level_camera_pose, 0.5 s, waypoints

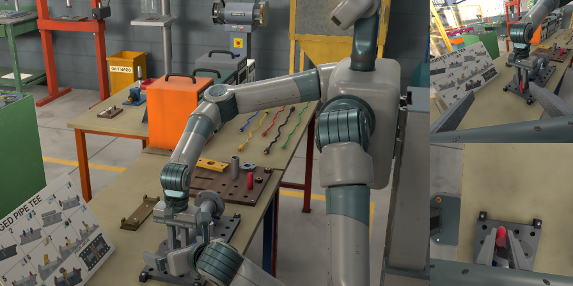R -115 911 1328, 0 100 1, -95 0 32, 23. L -106 725 1090, -42 41 81, 89 0 46, 128. Base. Camera 986, 0 38 92, 100 1 0
R471728582500600501405500532023 L474681523458541581589500546128 B500500500

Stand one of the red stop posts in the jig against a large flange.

R472730584500600500405500531013
